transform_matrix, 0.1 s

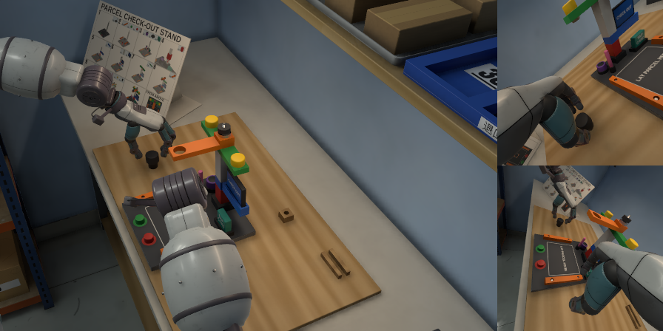R 542 97 147, 0 -1 -100, 58 82 0, 38, tips 21 18 153, 21 98 154, 9 54 93. L 579 493 70, 4 -1 -100, -97 25 -4, 50, tips 21 -22 153, 30 -92 154, 6 -93 154. Base. Camera 268 -699 1057, 35 67 -65, 90 -44 3
right matrix: -0.816 0.578 0.002 0.542 0.578 0.816 -0.007 0.097 -0.006 -0.005 -1.000 0.147; gripper: 0.038; thumb: 0.021 0.018 0.153; index: 0.021 0.098 0.154; middle: 0.009 0.054 0.093
left matrix: -0.254 -0.966 0.038 0.579 -0.967 0.254 -0.007 0.493 -0.003 -0.039 -0.999 0.070; gripper: 0.050; thumb: 0.021 -0.022 0.153; index: 0.030 -0.092 0.154; middle: 0.006 -0.093 0.154
base: 0.000 0.000 0.000

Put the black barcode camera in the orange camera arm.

left matrix: -0.254 -0.967 0.039 0.578 -0.967 0.254 -0.007 0.490 -0.003 -0.039 -0.999 0.059; gripper: 0.045; thumb: 0.021 -0.023 0.153; index: 0.030 -0.091 0.154; middle: 0.006 -0.092 0.154
